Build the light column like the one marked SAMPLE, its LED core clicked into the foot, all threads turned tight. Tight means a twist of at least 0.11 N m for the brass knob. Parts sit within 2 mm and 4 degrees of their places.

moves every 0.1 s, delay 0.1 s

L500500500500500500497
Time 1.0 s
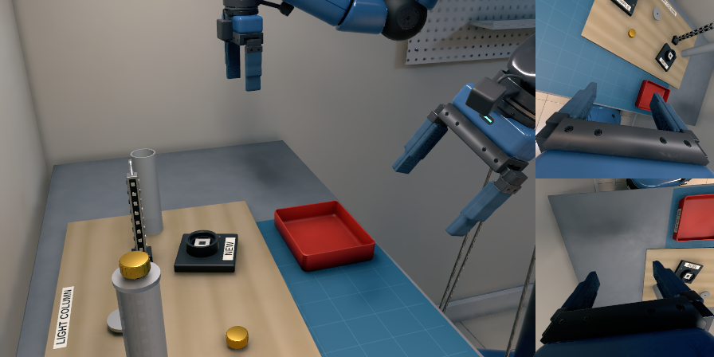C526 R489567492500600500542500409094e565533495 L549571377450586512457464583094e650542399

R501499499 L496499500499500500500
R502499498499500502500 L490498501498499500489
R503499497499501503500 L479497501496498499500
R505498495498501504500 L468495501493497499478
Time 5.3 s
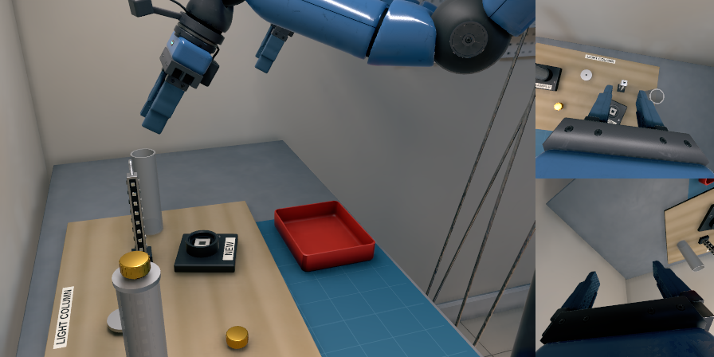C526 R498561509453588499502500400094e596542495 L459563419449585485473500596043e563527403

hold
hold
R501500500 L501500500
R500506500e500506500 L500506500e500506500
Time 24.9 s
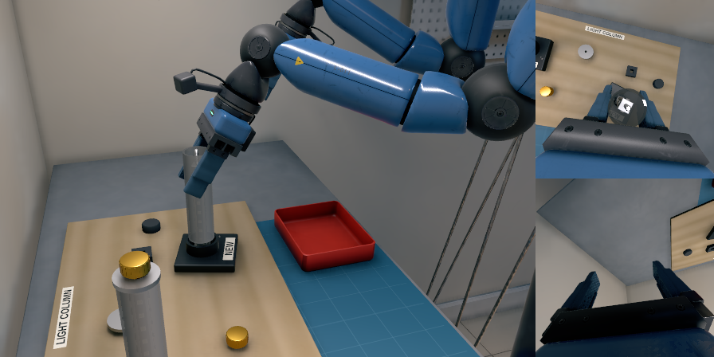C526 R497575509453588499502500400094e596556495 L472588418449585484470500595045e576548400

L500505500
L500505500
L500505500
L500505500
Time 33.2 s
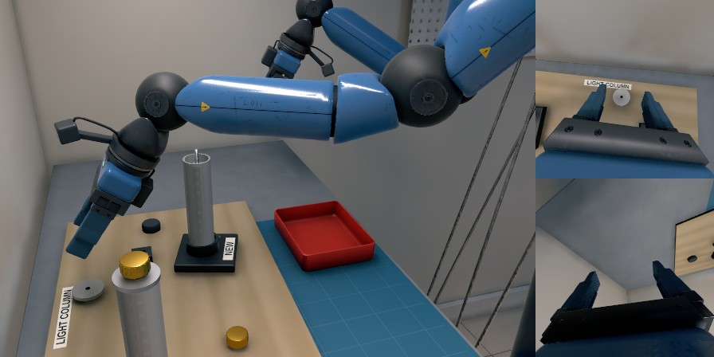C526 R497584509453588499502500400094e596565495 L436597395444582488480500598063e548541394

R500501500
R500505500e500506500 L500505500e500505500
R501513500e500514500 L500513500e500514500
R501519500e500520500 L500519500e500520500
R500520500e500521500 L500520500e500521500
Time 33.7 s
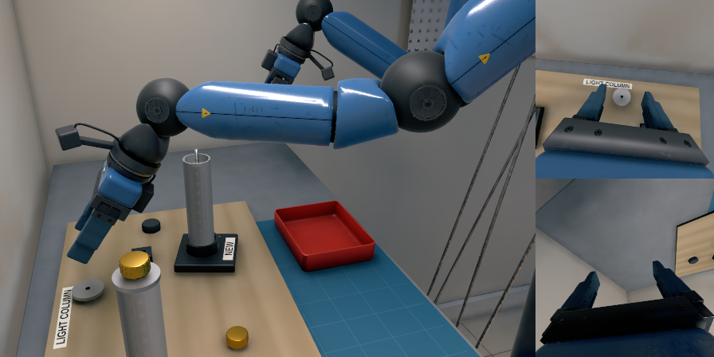C526 R498587509453588499502500400094e597568495 L436600395444582488480500598063e548544394

R499517500e499519500 L500517500e500518500
R500510500e499511500 L500509500e500511500
hold
hold
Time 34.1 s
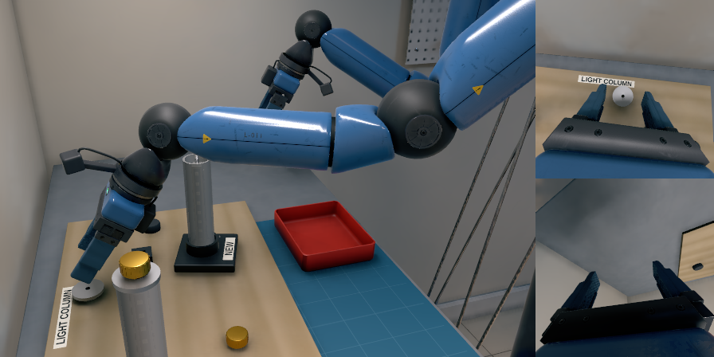C526 R497595509453588499502500400094e596576495 L436607395444582488480500598063e549552394

L501500500
R500500500
hold
L500500500500500499500
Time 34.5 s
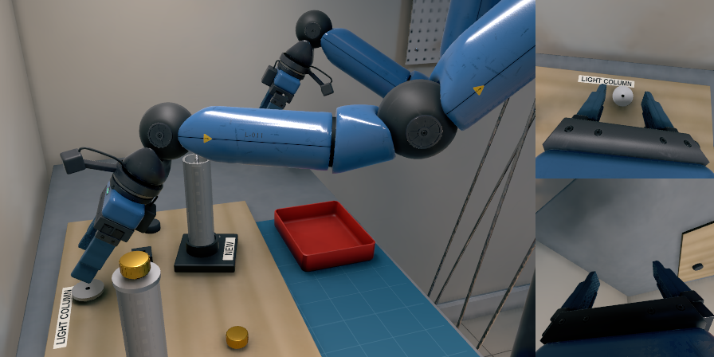C526 R497595509453588499502500400094e596576495 L436607395444582488480500598063e549552394

L501500500500500497500
L500502500501501495500
L499504500501501494500
L498510500501501495500
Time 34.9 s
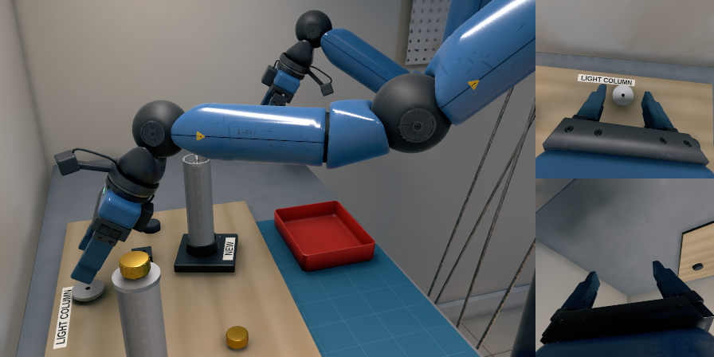C526 R497595509453588499502500400094e596576495 L436608395448585489480500598063e546550394

L496516499
L495516499500500499500
L497511499
L499505500
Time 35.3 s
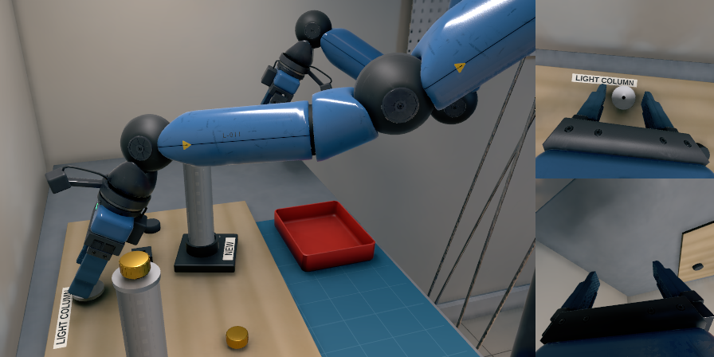C526 R497595509453588499502500400094e596576495 L434614394451587490481501598063e541544394

hold
hold
hold
hold
L499504500
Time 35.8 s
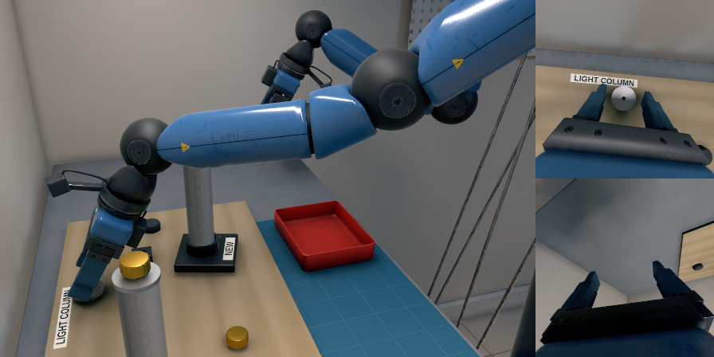C526 R497595509453588499502500400094e596576495 L434615394451587490481501598063e540542394

L499508500
L500508500501501500500
L500506500
L500504500
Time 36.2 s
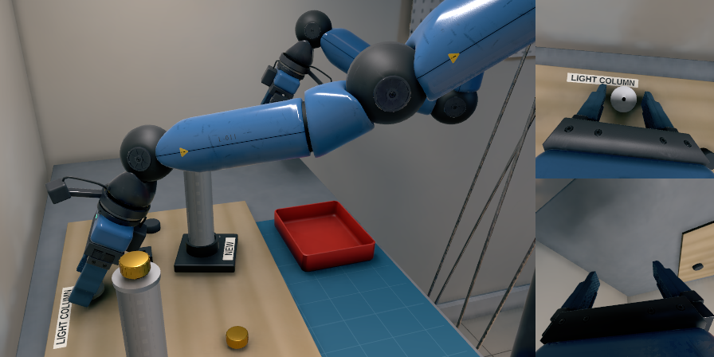C526 R497595509453588499502500400094e596576495 L434618394451587491482500598063e538540394

hold
hold
L500499500500500500477
hold
hold
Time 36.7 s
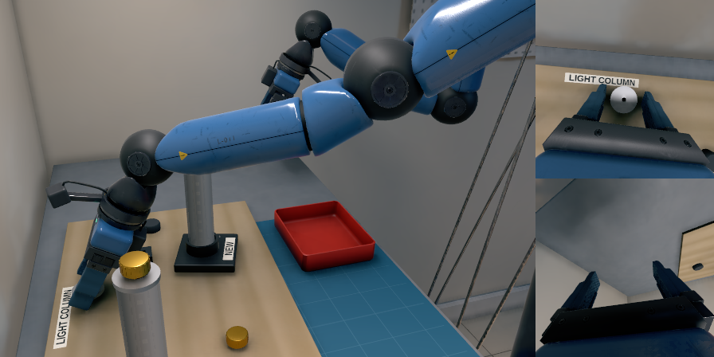C526 R497595509453588499502500400094e596576495 L434618394451587491482500598063e537539394

hold
hold
hold
hold
L500500500500500500494
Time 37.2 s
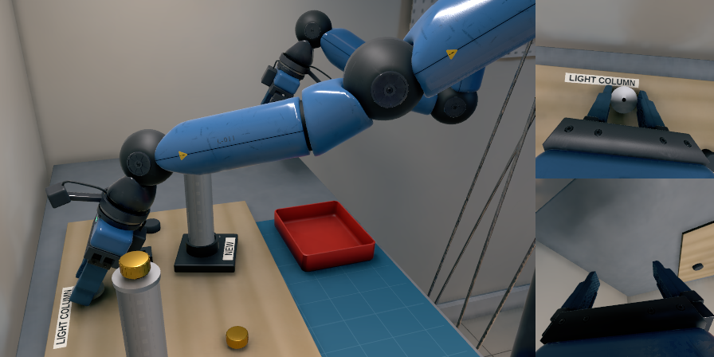C526 R497595509453588499502500400094e596576495 L434618394451587491482500598045e537539393

hold
hold
L500494500
L500486500
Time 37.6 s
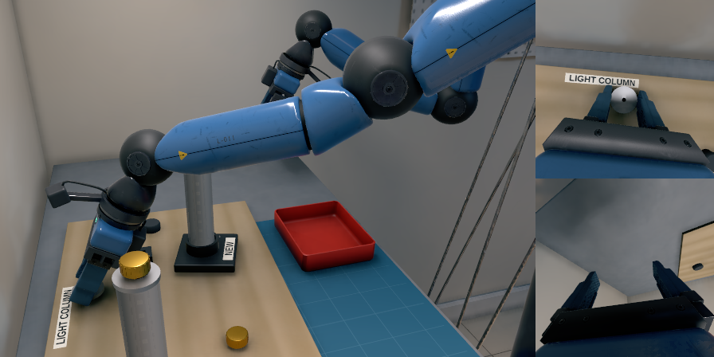C526 R497595509453588499502500400094e596576495 L434618394451587491482500598044e537539394

L502475501
L506465504500499501500
L515460510
L524459514500498500500
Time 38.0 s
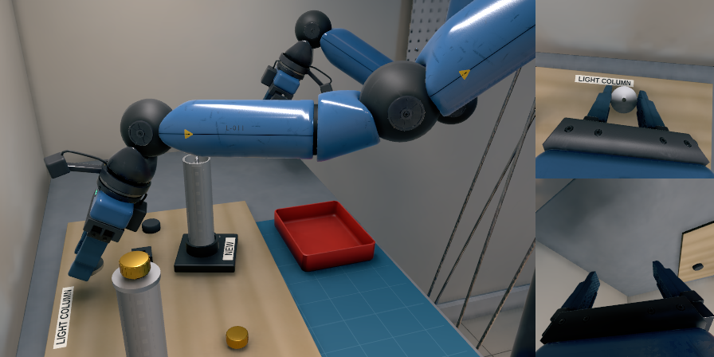C526 R497595509453588499502500400094e596576495 L436606396451586491481499598044e543546393

L529459517500497499500
L530460519499497499500
L529460518499497500500
L529460518500496500500
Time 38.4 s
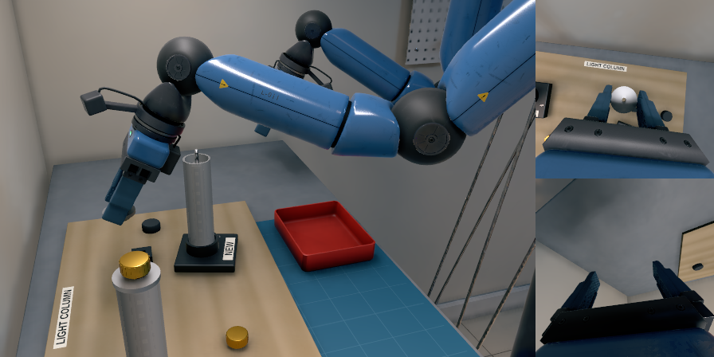C526 R497595509453588499502500400094e596576495 L448588403451586489477500597044e553555397

L530460519500496499500
L531461519500497499500
L532467520500497500500
L533474521500497500500
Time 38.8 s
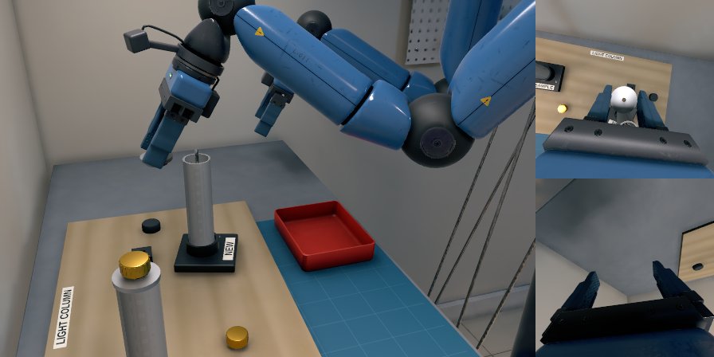C526 R497595509453588499502500400094e596576495 L462570412452586486473500596044e557558401

L528487518
L521500514500498499500
L512508508
L504509502
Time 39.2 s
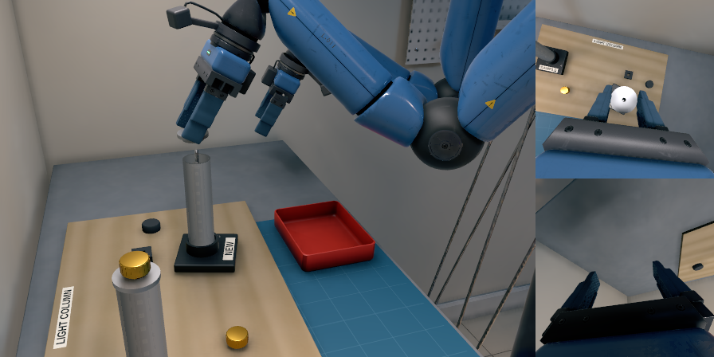C526 R497595509453588499502500400094e596576495 L473566419452587485470500595044e562561405

hold
hold
hold
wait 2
L500501500
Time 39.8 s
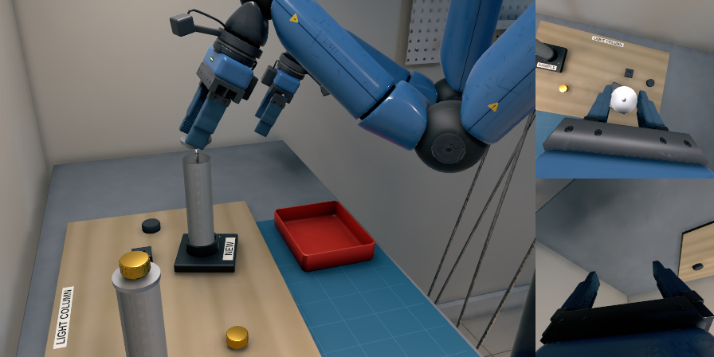C526 R497595509453588499502500400094e596576495 L473568419453587485469500595044e564561405

L500503500
L500504500
L500504501
L500505501
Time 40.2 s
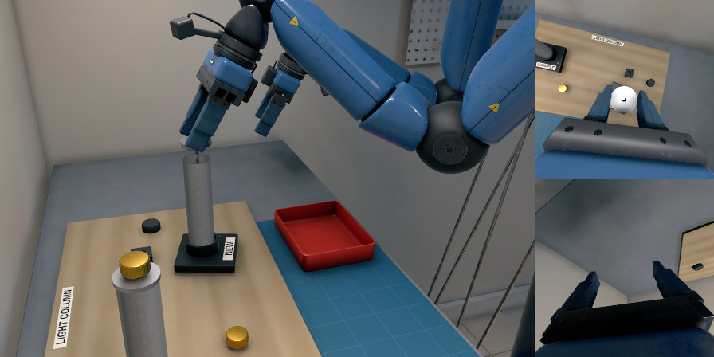C526 R497595509453588499502500400094e596576495 L473570419453587485469500595044e564562405

L500505500
L501504500
L501505500
L500505500
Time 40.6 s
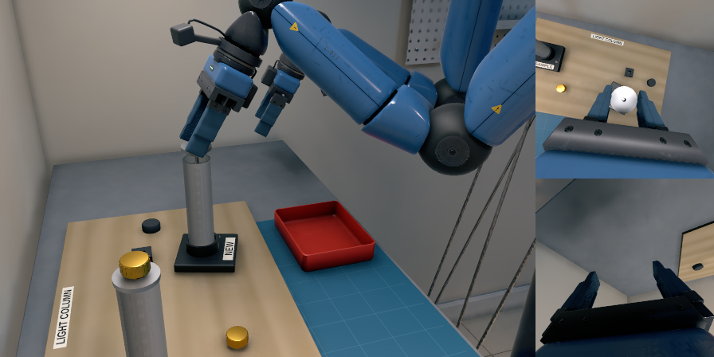C526 R497595509453588499502500400094e596576495 L473572419453587485469500595044e565562404

L500505500
L500504500
L500504500
L500505500
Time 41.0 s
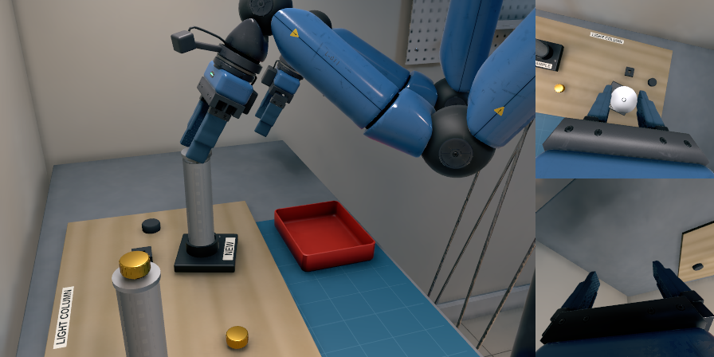C526 R497595509453588499502500400094e596576495 L473574419453587485469500595044e566563404

L500505500
L500506499
hold
L500504500
